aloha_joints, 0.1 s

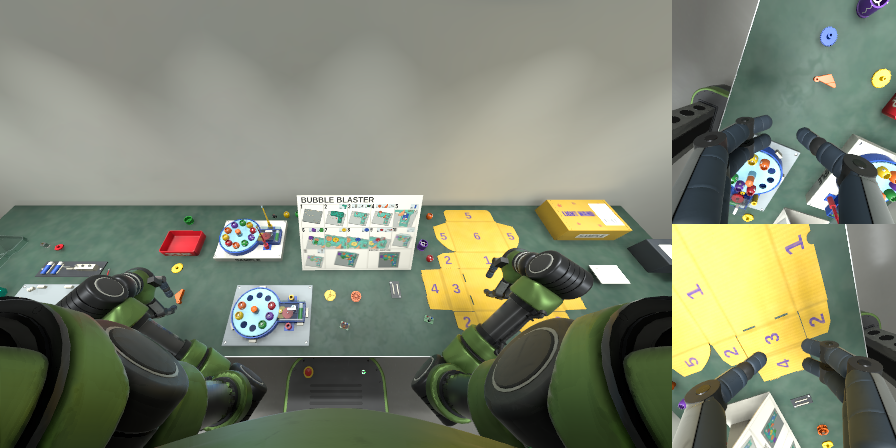R joints 48 -2 134 20 -97 157, 351 -466 915, 0 0 -100, -96 28 0, 38, tips 0 -28 146, 12 27 147, -12 27 147. L joints 57 -6 138 23 -98 153, 297 481 914, 0 0 -100, 94 34 0, 27, tips 0 23 146, 12 -21 147, -12 -21 147. Torso joints 569. Base. Head 0 54. Camera 104 0 1565, 58 0 -81, 0 -100 0
[1.003, -0.096, 2.410, 0.405, -1.714, 2.670, 0.21, 0.000, 0.023, 0.146, 0.012, -0.021, 0.147, -0.012, -0.021, 0.147, 0.838, -0.034, 2.346, 0.345, -1.686, 2.734, 0.30, 0.000, -0.028, 0.146, 0.012, 0.027, 0.147, -0.012, 0.027, 0.147, 0.569, 0.000, 0.000, 0.000, 0.000, 0.950]

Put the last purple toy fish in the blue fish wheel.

[1.003, -0.096, 2.410, 0.406, -1.714, 2.670, 0.21, 0.000, 0.023, 0.146, 0.012, -0.021, 0.147, -0.012, -0.022, 0.147, 0.690, 0.037, 2.225, 0.319, -1.631, 2.753, 0.30, 0.000, -0.028, 0.146, 0.012, 0.027, 0.146, -0.012, 0.027, 0.147, 0.569, 0.000, 0.000, 0.000, -0.001, 0.949]
